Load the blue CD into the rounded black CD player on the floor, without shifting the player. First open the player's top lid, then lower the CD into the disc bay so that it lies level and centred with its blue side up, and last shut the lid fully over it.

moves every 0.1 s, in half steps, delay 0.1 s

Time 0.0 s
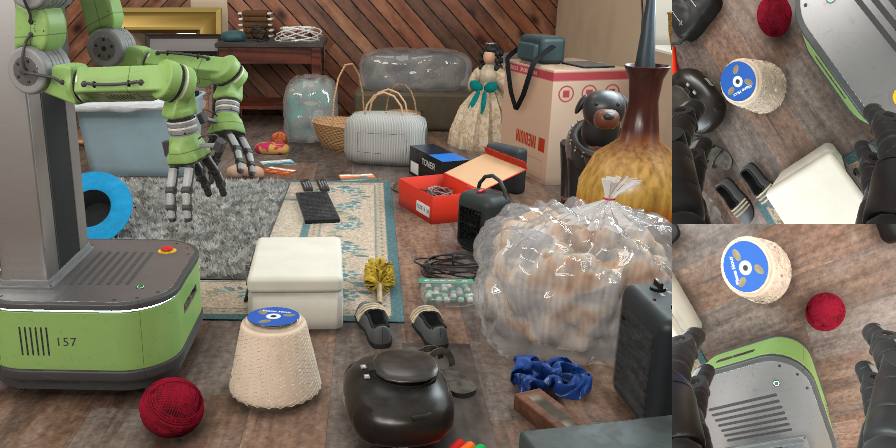C518 R431617645513599506465510407126t518426647i518574647m482574647r482426647e349551664 L435619718499590456425528559126t518574647i518426647m482426647r482574647e362547758

hold
Rt500506500i500494500m500494500r500506500 L500484500
Rt500512500i500489500m500489500r500511500 L498462500
Ri500489500m500489500r500511500 L500438500
Rt500509499i500489499m500489499r500511499 L500422500
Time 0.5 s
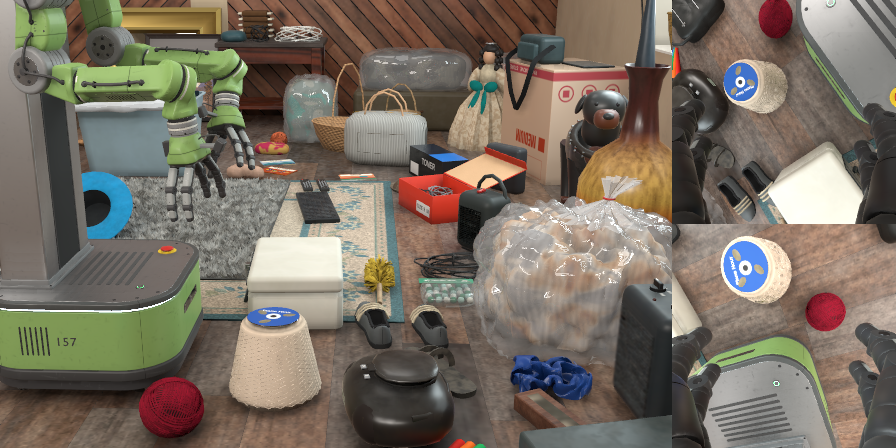C518 R431617645513599506465510407115t518435647i518566647m482566647r482434647e349551664 L435614718499590456425528559126t518574647i518426647m482426647r482574647e361547758

Rt500506500i500489500m500489500r500511500 L500410500
Rt500505500i500489500m500489500r500511500 L500406500
Rt500506500i500488500m500488500r500512500 L500402500
Rt500507500i500489500m500489500r500511500 L500402498
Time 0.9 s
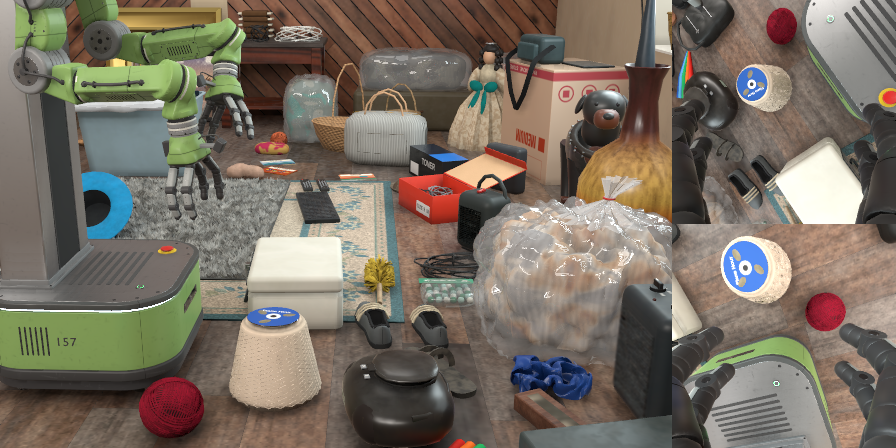C518 R431617645513599506465510407094t518443647i518553647m482553647r482447647e349551664 L435595718499590456425529559126t518574647i518426647m482426647r482574647e360543759

Rt500508500i500489500m500489500r500511500 L500402498
Rt500508500i500488500m500488500r500512500 L502400500
Rt500508500i500488500m500488500r500512500 L502404500
Rt500509500i500490500m500490500r500510500 L500410500
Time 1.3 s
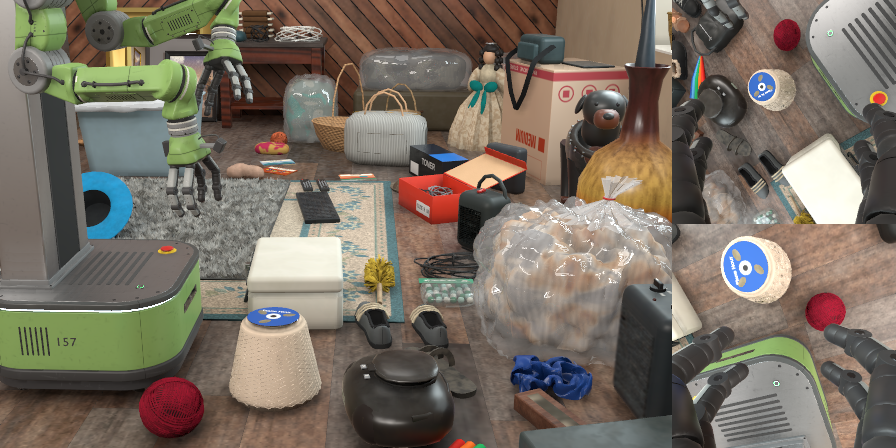C518 R431617645513599506465510407071t518452647i518539647m482539647r482461647e349551664 L435574718499590456425529559126t518574647i518426647m482426647r482574647e362537758

Rt500509500i500495500m500495500r500505500 L500422500
Rt500510500i500496500m500496500r500504500 L500436500
Rt500501500 L500458500
Rt500510499i500482496m500482496r500518496 L500482500
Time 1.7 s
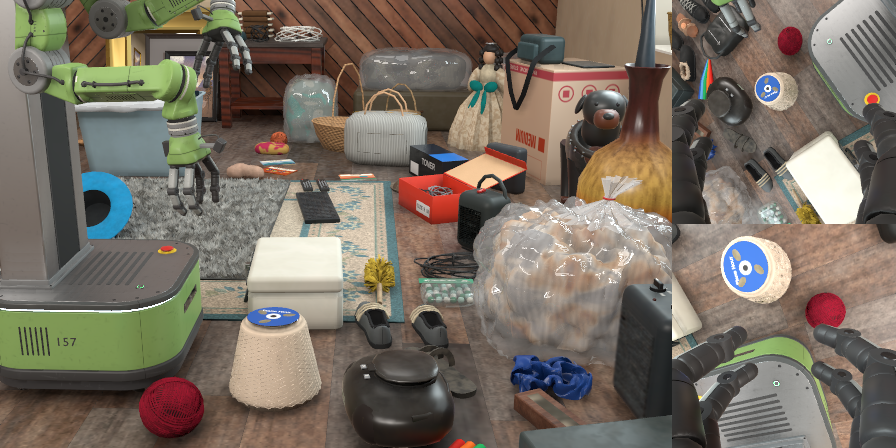C518 R431617645513599506465510407053t518463647i518532647m482532647r482468647e349551664 L435559718499590456425528559126t518574647i518426647m482426647r482574647e365530758

Rt500503500i500499500m500499500r500501500
Rt500505500
Rt500501500
R500498498
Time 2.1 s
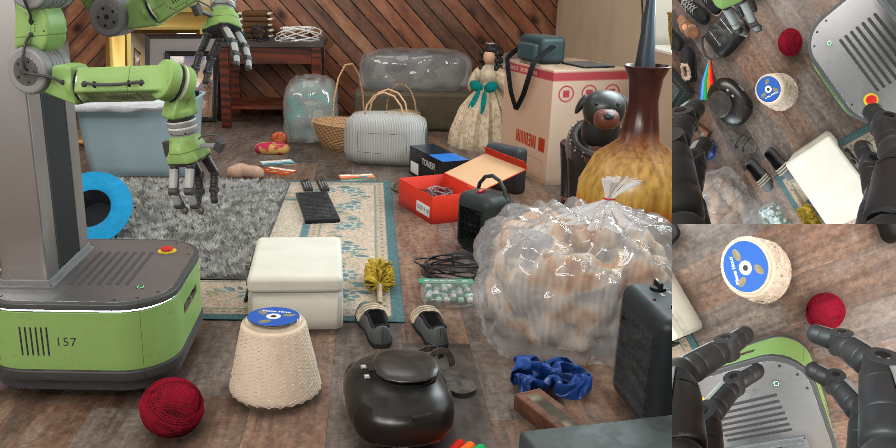C518 R431617645513599506465510407044t518468647i518528647m482528647r482472647e349551664 L435557718499590456425528559126t518574647i518426647m482426647r482574647e365529758

R504500491496502499500i500502500m500502500r500498500
R513500476489506497500
R523502459482510494500
R531498443477514491500
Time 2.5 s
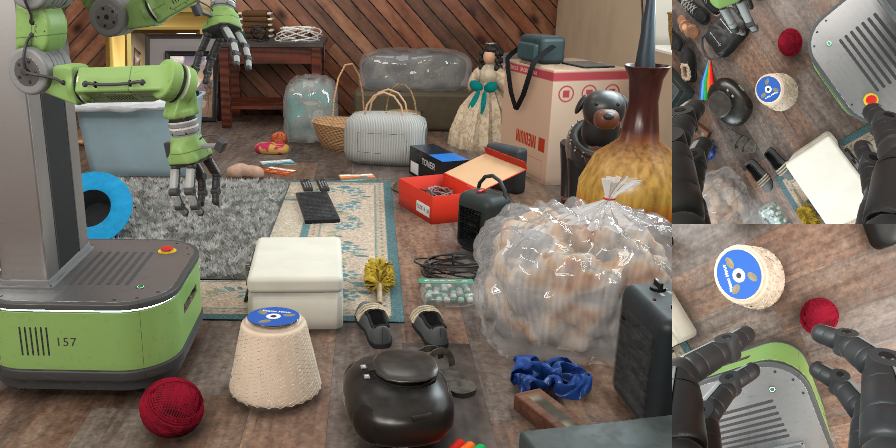C518 R433617641515599500462506408046t518469646i518531647m482531647r482469647e350551664 L435558718499590456425528559126t518574647i518426647m482426647r482574647e365529758

R542494428470518487500
R552486416465520484500
R561474403460520479500
R571460394454520472500
